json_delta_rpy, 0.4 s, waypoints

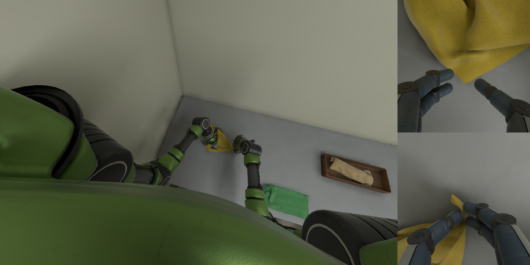R 453 -123 844, 6 3 -100, -85 -52 -7, 0, tips 0 -9 147, 12 8 148, -12 9 147. L 412 50 856, 0 0 -100, -33 -95 0, 30, tips 0 24 145, 12 -22 147, -12 -23 147. Base. Head 18 66. Camera 90 18 1764, 39 13 -91, 30 -95 0

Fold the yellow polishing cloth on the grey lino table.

{"right": {"position": {"x": 0.1, "y": 0.1, "z": 0.0}, "thumb": {"thumb_x": 0.0, "thumb_y": 11.9, "thumb_z": -5.4}, "index": {"index_x": 0.0, "index_y": -11.4, "index_z": -4.7}, "middle": {"middle_x": 0.0, "middle_y": -7.5, "middle_z": -3.3}}, "left": {"position": {"x": -0.3, "y": -3.9, "z": -14.3}, "rotation": {"roll": -0.2, "pitch": 0.0, "yaw": 1.3}, "grip": 0.24, "thumb": {"thumb_x": 0.0, "thumb_y": 0.2, "thumb_z": 0.5}, "index": {"index_x": 0.0, "index_y": -0.4, "index_z": 0.1}, "middle": {"middle_x": 0.0, "middle_y": -0.4, "middle_z": 0.1}}, "base": {"forward": -0.1, "left": -0.1, "turn_left": 0.0}}
